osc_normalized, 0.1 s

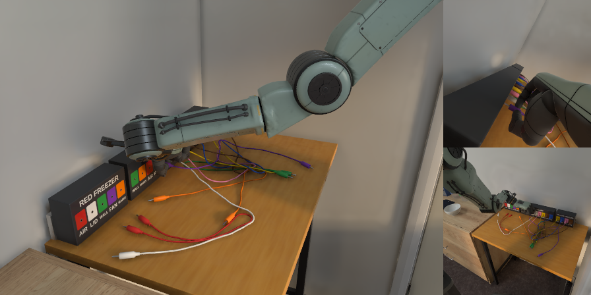R 670 105 46, 23 -33 -92, 12 -92 36, 0, tips 23 42 129, 25 66 131, 8 55 75, -14 52 68. Camera 131 798 494, 44 -80 -41, -88 -48 0

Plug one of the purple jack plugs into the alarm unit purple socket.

[0.000, 0.000, 0.000, 0.000, 0.000, 0.000, 1.00, 0.003, 0.011, -0.003, 0.001, -0.007, -0.005, 0.000, 0.000, 0.000, 0.000, 0.000, 0.000]
